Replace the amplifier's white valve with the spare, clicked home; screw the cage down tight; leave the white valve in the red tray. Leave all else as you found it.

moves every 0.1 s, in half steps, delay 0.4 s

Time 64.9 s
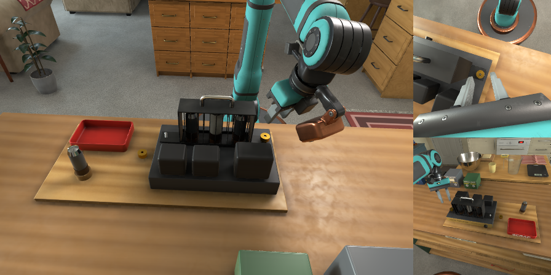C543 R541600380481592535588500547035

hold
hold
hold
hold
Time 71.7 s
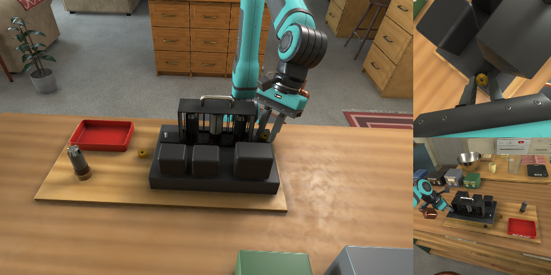C543 R538616380476592469422501562024

hold
R499498506502526499511
R499498506502554499500
R499496503502588499500
R500498500500610500500
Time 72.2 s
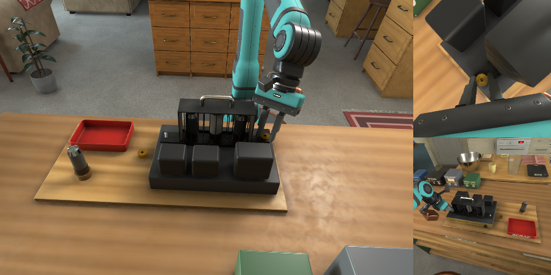C543 R538616380479592466416500554024

R500498500501630501500
R500498503500642500500
R498498504499650502500
R499498504500654502500
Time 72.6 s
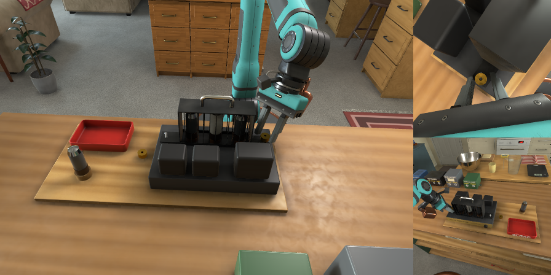C543 R538616381471592475436500577035

R500498504500652502500
R501498504500648500500
R499496503500632500500
R499496503500608500500
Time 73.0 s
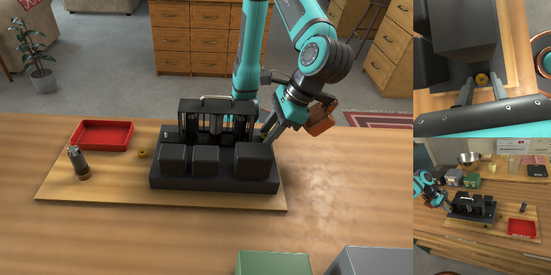C543 R538616381462592503508500600035

R500496503501554501500
R500498503502492501465
R501498503500430500500
R499498502500388500500
